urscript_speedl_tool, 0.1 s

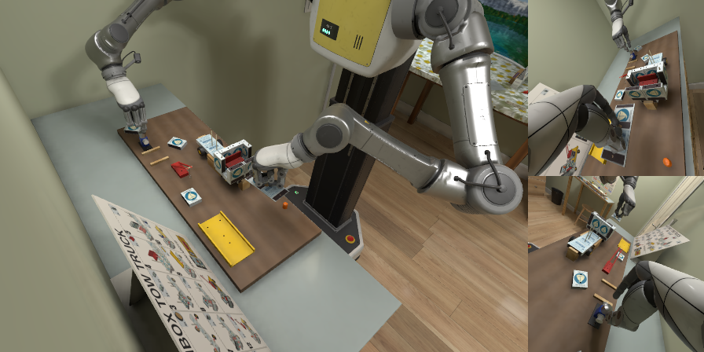R -342 586 783, 3 100 -3, 60 -4 -80, 15, tips 15 29 134, 17 73 136, 7 47 80, -11 44 71. L 46 550 524, -5 100 -1, 99 5 -15, 0, tips 18 -39 122, 19 -60 124, 7 -48 68, -11 -46 60. Base. Camera 1535, 5 70 71, 100 -7 0

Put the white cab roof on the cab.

speedl(in_tool([0.000, 0.000, 0.000, 0.00, 0.00, 0.00]), a=5) # right
rq_move(219) # right
set_thumb([0.000, 0.000, 0.000]) # right
set_index([0.000, 0.000, 0.000]) # right
set_middle([0.000, 0.000, 0.000]) # right
set_ring([0.000, 0.000, 0.000]) # right
speedl(in_tool([0.066, -0.069, -0.031, -0.03, 0.10, 0.99]), a=5) # left
rq_move(255) # left
set_thumb([0.000, 0.000, 0.000]) # left
set_index([0.000, 0.000, 0.000]) # left
set_middle([0.000, 0.000, 0.000]) # left
set_ring([0.000, 0.000, 0.000]) # left
set_base([0.000, 0.000, 0.00])
